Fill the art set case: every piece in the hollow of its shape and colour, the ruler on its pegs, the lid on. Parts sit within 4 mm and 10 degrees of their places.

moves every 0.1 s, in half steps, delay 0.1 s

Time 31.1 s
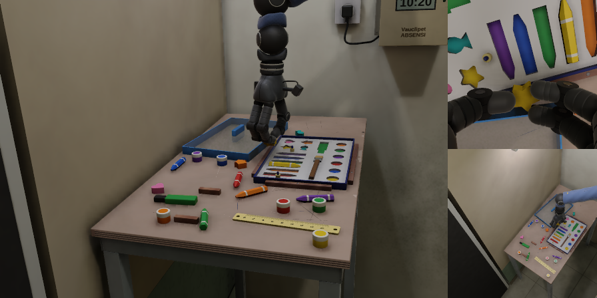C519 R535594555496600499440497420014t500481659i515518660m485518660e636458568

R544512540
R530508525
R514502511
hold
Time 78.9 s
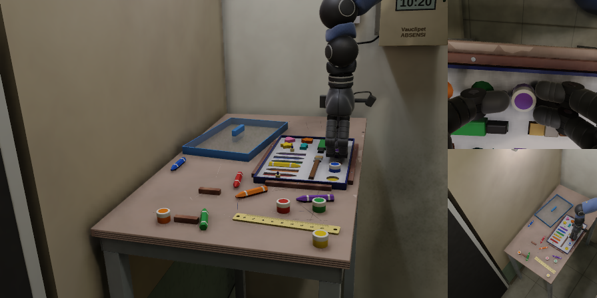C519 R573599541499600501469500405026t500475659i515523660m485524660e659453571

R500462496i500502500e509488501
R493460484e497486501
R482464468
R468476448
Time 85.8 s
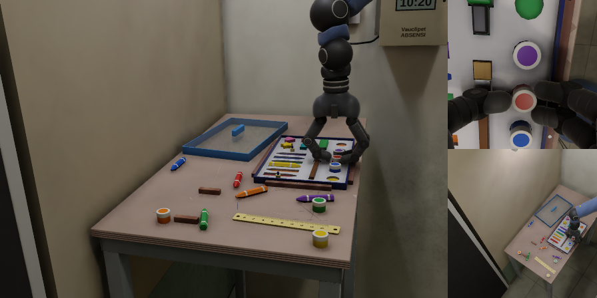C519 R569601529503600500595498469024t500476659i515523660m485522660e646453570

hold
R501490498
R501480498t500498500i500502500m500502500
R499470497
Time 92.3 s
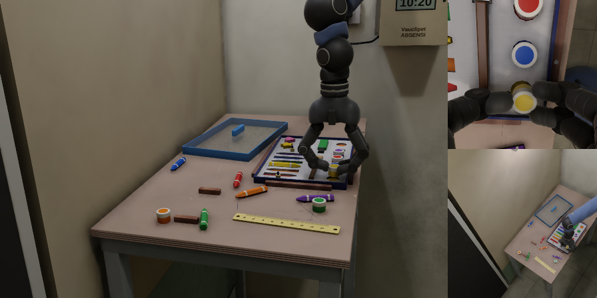C519 R562598505501600499595499469017t500479658i515519660m485519660e629454567

R501506498
R502506497
R502506497
R501504498t500503499i500497499m500497499
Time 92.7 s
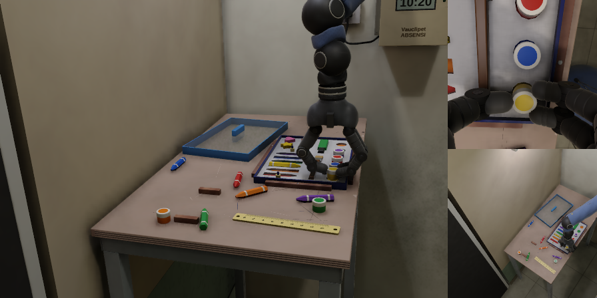C519 R561600505501600498595498469017t500479658i515519660m485519660e628455566

R501502498t500501500i500499500m500499500
R501500498t500499500i500501500m500501500
Rt500498500i500502500m500502500
Rt500497500i500503500m500503500
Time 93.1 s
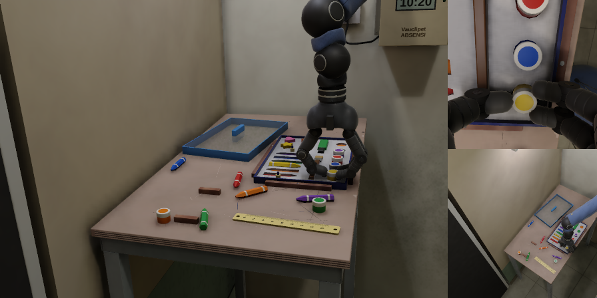C519 R561601505501600498595498469019t500478658i515520660m485520660e628456566

hold
Ri500502500m500503500
hold
Ri500501500
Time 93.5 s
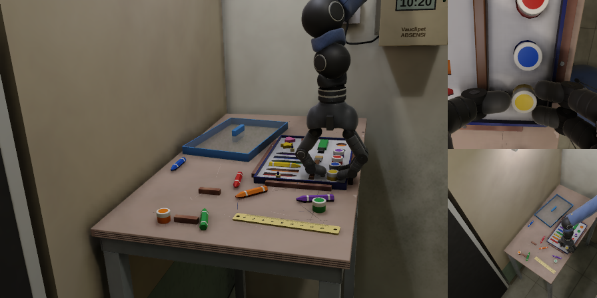C519 R561601505501600498595498469025t500475658i515523660m485523660e628456566

R502494497
R502486497
R501476498t500498501i500502500m500502500
R501466498
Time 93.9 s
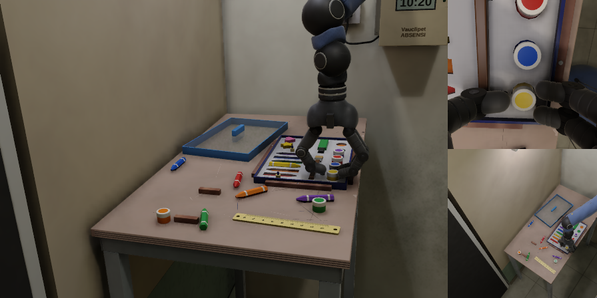C519 R561598505501600498595498469026t500475659i515523660m485524660e629455567

R499460490t500498500
R493460477
R483470458
R475486436e439502482
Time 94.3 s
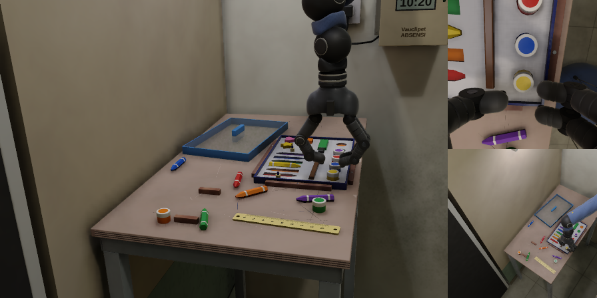C519 R559591500501600498595498469029t500473659i515525660m485525661e627452566

R468498418503498499500e415508475
R462502403e400516464
R463508401502498501500e403518460
R466514412501498503500e415524459
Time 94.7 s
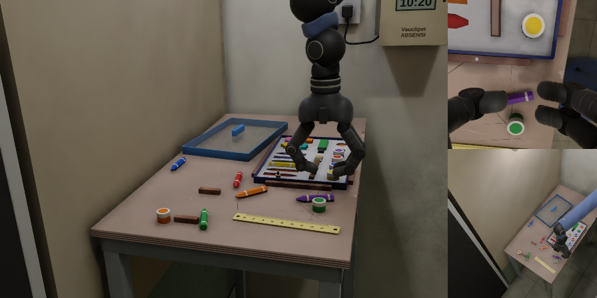C519 R552592483501600499595498470029t500473659i515525660m485525661e611454561

R474516431501498503500e434522466
R485512451
R491506472
R498500487
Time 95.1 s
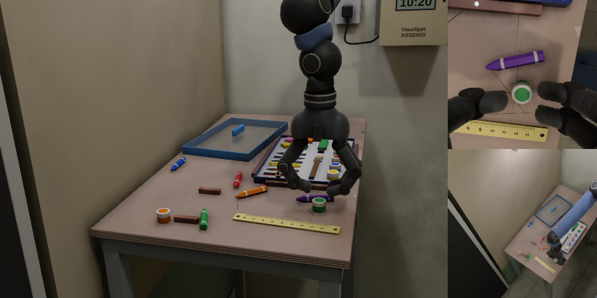C519 R547595469500600500596500471030t500473659i515525660m485525661e593458552

hold
hold
hold
R500506500
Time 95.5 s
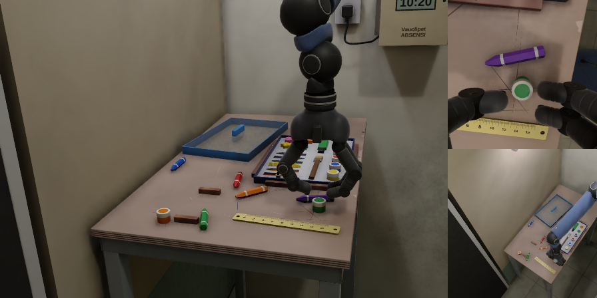C519 R547595469500600499596500471030t500473659i515525660m485525661e593458552

R499514502502500501500
R500518500
R501518498
R502516497
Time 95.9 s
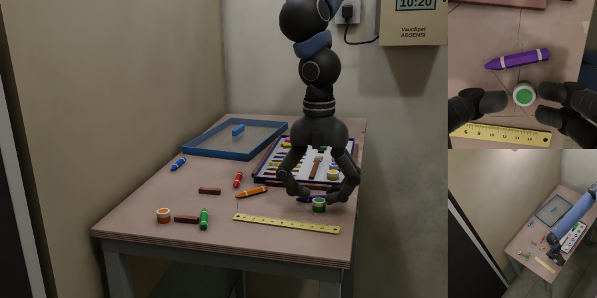C519 R546599470500600500596500471030t500473659i515525660m485525661e593461552

R502514497t500505500i500495500m500495500
R501508498t500506500
R501502498i500495500m500494500
Rt500503500i500494500m500494500
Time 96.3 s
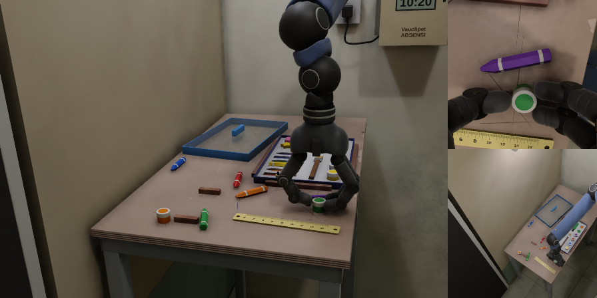C519 R547602469500600500596500471020t500478659i515521661m485521661e593463551

Rt500498500i500499500m500494500
Rt500499499i500499499m500499499
Rt500501498i500498498m500499498
Rt500504498
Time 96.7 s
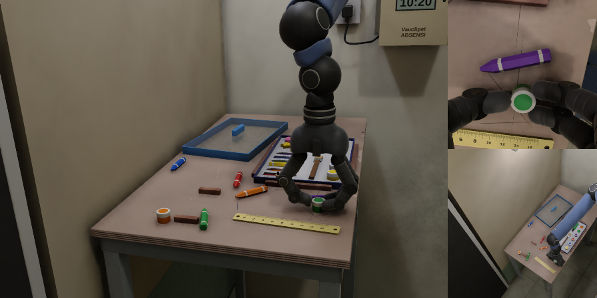C519 R547602469500600500596500471019t500477658i515519660m485518660e593463551

R501490498t500503499
R503482499t500504499i500497499m500498499
R507474511m500497499
R512466526
